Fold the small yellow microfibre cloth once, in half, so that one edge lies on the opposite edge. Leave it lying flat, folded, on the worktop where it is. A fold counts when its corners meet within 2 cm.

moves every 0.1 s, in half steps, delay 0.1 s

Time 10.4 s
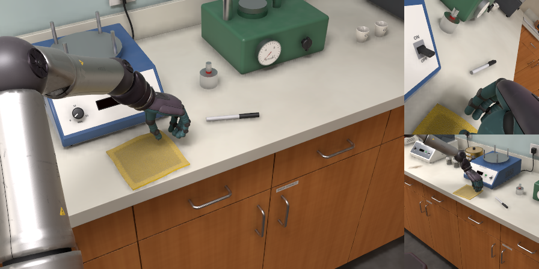C539 R475688484500600500583500556022t515528625i521565625m504566625r488566622l472568609e435588394

hold
hold
hold
hold
hold
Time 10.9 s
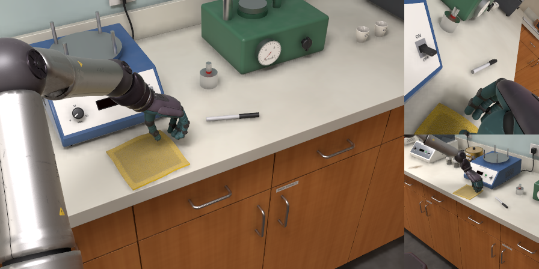C539 R475688484500600500583500556023t515528625i521565625m504566625r488566622l472568609e435588394

R503496496
hold
hold
hold
R503502496
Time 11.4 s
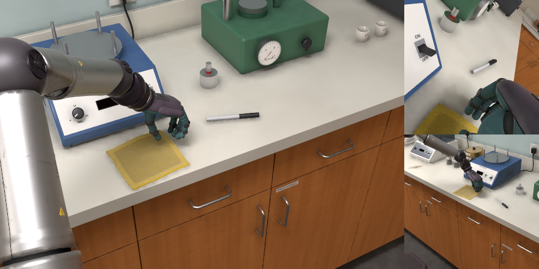C539 R475688484500600500583500556023t515528625i521565625m504566625r488566622l472568609e435588394

R503514494
R503528492500502502500
R503536492
R503534494
R503528496
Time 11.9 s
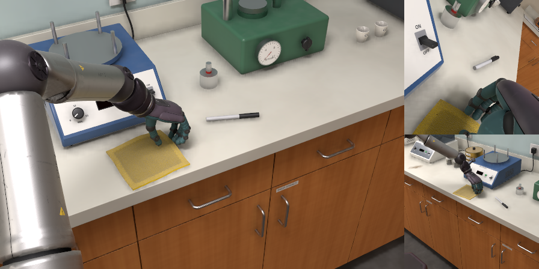C539 R476692484500600500583500555023t515528625i521565625m504566625r488566622l472568609e434590395

R503520496
R501516496i500501500
R501518496t500501500r500496500l500496500
R499516494t501507499i500498500m500499500r500494500l500494500
R497516493t501512497i500495499m500498500
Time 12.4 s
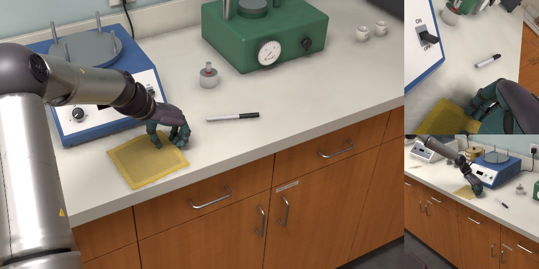C539 R476694484499600501583500555022t515527624i521565625m504565625r488564622l472566609e434591396

R495516491t502516496i500493498m500497499
R493516491
R492514489r500499500l500499500
R490512488i500498500m500500501
Rr500499500l500499500
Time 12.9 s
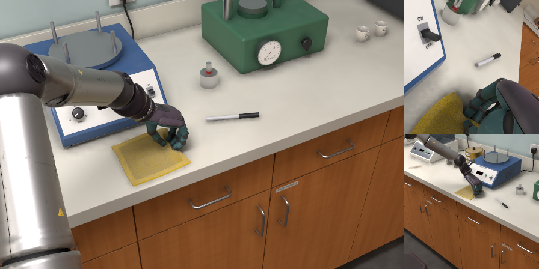C539 R475694483500600501583500555004t516542621i521559623m504562623r488560622l472562609e433591396

Ri500497500m500499501r500499500l500499500
Rt500503499r500499500l500499500
Ri500497500r500499500l500499500
Rt500504499i500496500m500499501r500499500l500499500
Rr500499500
